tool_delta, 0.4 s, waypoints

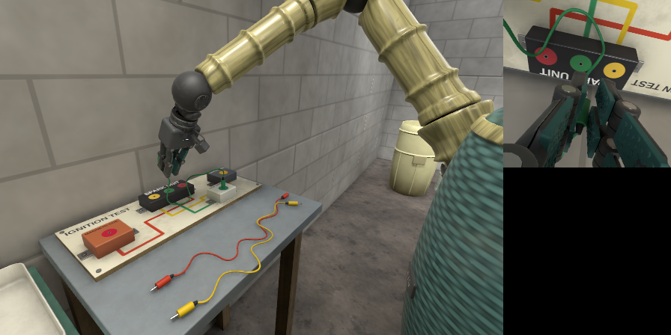R -221 248 641, -40 87 28, -66 -6 -75, 12. Camera 1221, 1 36 93, 100 -2 0

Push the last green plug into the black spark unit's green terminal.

R500490517502495491488
